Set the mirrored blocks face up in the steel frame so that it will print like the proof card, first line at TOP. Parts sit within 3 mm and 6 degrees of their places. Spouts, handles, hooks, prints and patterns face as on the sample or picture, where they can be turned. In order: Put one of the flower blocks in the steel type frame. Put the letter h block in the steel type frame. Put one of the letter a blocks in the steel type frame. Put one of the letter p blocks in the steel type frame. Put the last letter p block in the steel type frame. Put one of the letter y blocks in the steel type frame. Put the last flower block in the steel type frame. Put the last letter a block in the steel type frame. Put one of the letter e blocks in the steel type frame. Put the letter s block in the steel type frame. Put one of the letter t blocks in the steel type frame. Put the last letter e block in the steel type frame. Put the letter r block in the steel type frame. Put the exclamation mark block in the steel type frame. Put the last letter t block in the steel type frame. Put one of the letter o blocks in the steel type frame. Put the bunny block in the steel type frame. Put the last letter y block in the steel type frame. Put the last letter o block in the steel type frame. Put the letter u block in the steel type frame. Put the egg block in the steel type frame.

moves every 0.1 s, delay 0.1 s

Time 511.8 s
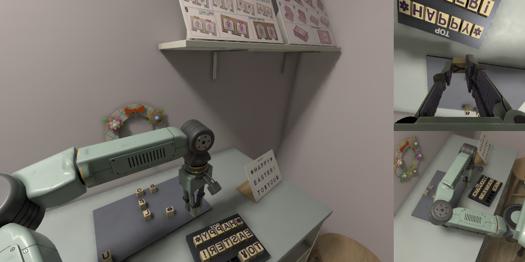C524 R500604343498600504430501429023e424551293

R531501469501461498500e509502512
R530502469501462499500e511503515
R530504469502462498500e514501515
R530506469502461498500e516502518
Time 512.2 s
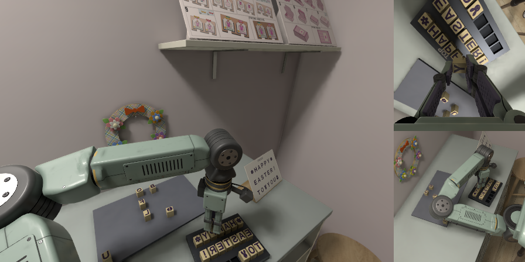C524 R513605329497600505482505402023e428550298

R527508472501464498500e518500518
R524510475501468498500e518504518
R518511481501476498500e514505514
R511511489501485499500e509501508
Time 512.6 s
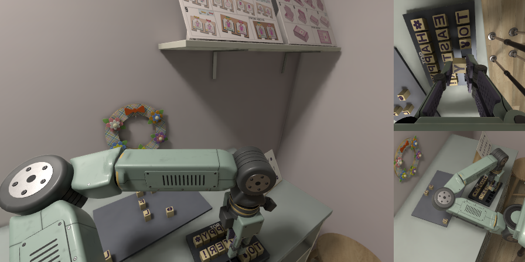C524 R525608317497600507532507406023e436551306

R505507496500493499500
hold
R500500500
hold
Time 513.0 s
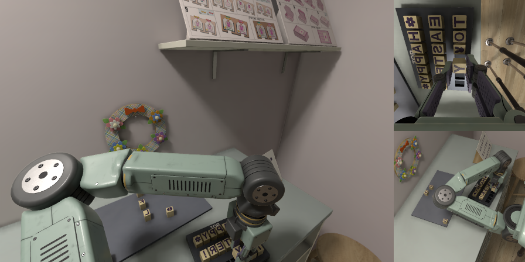C524 R527611315497600507541507409023e438551308

R500501500
R500506500
R500511500
R499512500
R500511500
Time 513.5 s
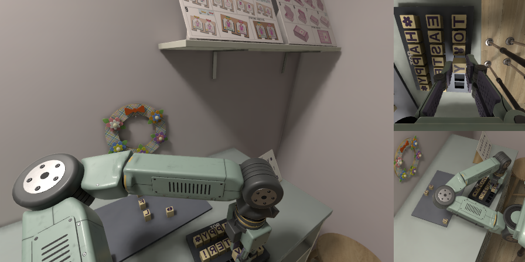C524 R527614315497600507541507409023e438552308

R500510500
R500509500
R499507501497500499500
R499506502493500497500
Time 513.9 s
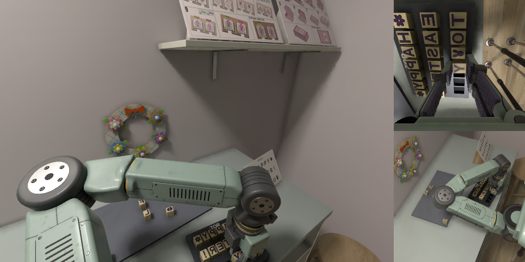C524 R527618315497600507541507409023e438554309

hold
R500501501
R500500500500500500500
R500500500
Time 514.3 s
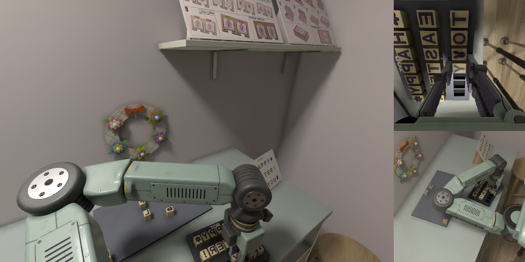C524 R526620316500600500541500409023e436557309

R500500500500500500510
R500500500500500500507
hold
hold
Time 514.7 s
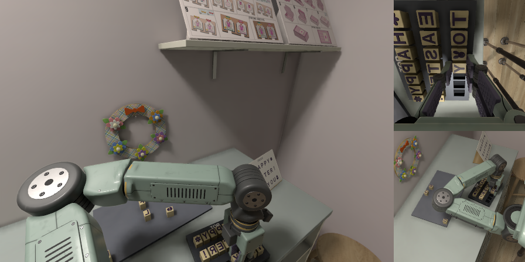C524 R526620316500600500541500409027e436557309

R500498500
R500491500
R497483503500502500500
R483480512500508500500
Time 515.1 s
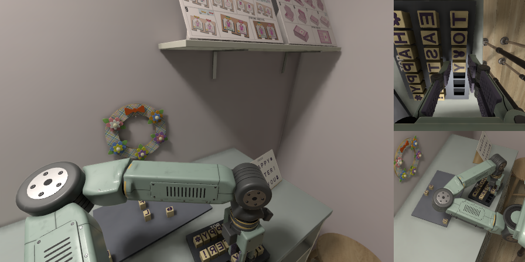C524 R526618316500600500541500409031e436557309

R469482523500514500500
R458486530500519500500
R454490534500522500500
R451494536500522501500e476509476
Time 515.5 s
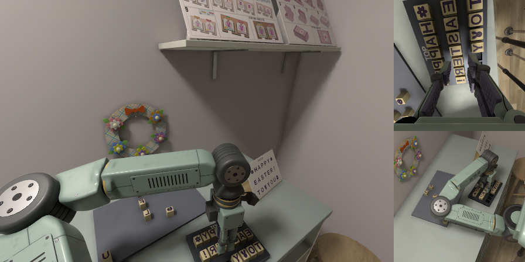C524 R515610324501600500523500403031e427560302

R452496535500522501500e481501477
R451497535500523501500e484494476
R451498536501523501500e487497480
R452499535501522501500e491502487
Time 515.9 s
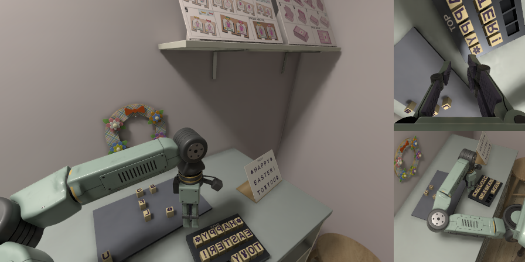C524 R493608340501600499488499401031e418562291

R452500536500523500500e494496489
R451502536501523500500e496497492
R451502536501523501500
R452503536501522501500
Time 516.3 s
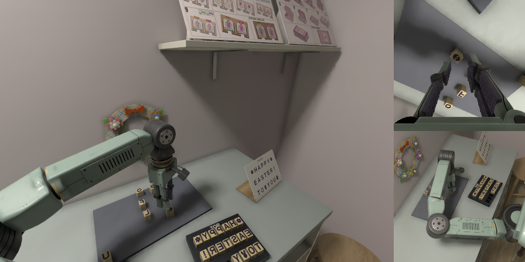C524 R471608355501600500456500410031e415562286

R452505536501522501500
R455507534501521501500
R461509530501519501500
R472510522501514501500
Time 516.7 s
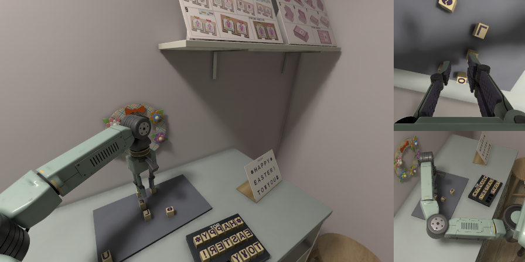C524 R450610371501600499429500430031e416566289

R482510514501509501500
R493506507501504501500
R499503503
hold
